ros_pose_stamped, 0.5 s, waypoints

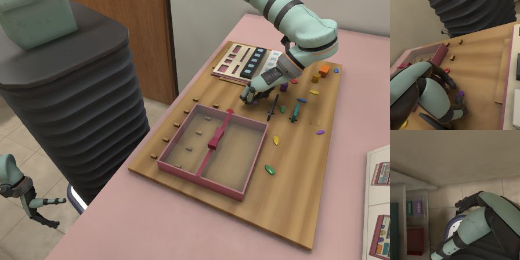R 136 -236 551, 67 57 -47, -5 -60 -80, 81, tips 13 -10 103, 18 89 104, 3 90 105. L 433 286 821, -18 8 -98, 40 92 0, 7, tips 15 -25 90, 15 -54 92, 6 -36 62. Base. Camera 661 -176 1255, -47 48 -74, 74 68 -2
right_pose: {position: {x: 0.1357, y: -0.2358, z: 0.5514}, orientation: {x: -0.838, y: 0.183, z: -0.311, w: 0.409}}
right_gripper: {position: 0.0806}
right_thumb: {thumb_x: 0.0127, thumb_y: -0.0105, thumb_z: 0.1033}
right_index: {index_x: 0.0178, index_y: 0.0891, index_z: 0.1042}
right_middle: {middle_x: 0.0034, middle_y: 0.0897, middle_z: 0.1053}
left_pose: {position: {x: 0.4332, y: 0.2861, z: 0.8213}, orientation: {x: -0.202, y: -0.975, z: -0.020, w: 0.094}}
left_gripper: {position: 0.0074}
left_thumb: {thumb_x: 0.0145, thumb_y: -0.0251, thumb_z: 0.0900}
left_index: {index_x: 0.0148, index_y: -0.0538, index_z: 0.0915}
left_middle: {middle_x: 0.0056, middle_y: -0.0364, middle_z: 0.0620}
base: {forward: 0.0000, left: 0.0000, turn_left: 0.000}

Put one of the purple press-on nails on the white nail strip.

right_pose: {position: {x: 0.1357, y: -0.2356, z: 0.5515}, orientation: {x: -0.838, y: 0.183, z: -0.311, w: 0.410}}
right_thumb: {thumb_x: 0.0126, thumb_y: -0.0103, thumb_z: 0.1033}
right_index: {index_x: 0.0178, index_y: 0.0890, index_z: 0.1043}
right_middle: {middle_x: 0.0034, middle_y: 0.0896, middle_z: 0.1053}
left_pose: {position: {x: 0.4314, y: 0.2862, z: 0.8123}, orientation: {x: -0.208, y: -0.973, z: -0.020, w: 0.094}}
left_gripper: {position: 0.0078}
left_thumb: {thumb_x: 0.0146, thumb_y: -0.0251, thumb_z: 0.0909}
left_index: {index_x: 0.0148, index_y: -0.0538, index_z: 0.0914}
left_middle: {middle_x: 0.0056, middle_y: -0.0365, middle_z: 0.0613}
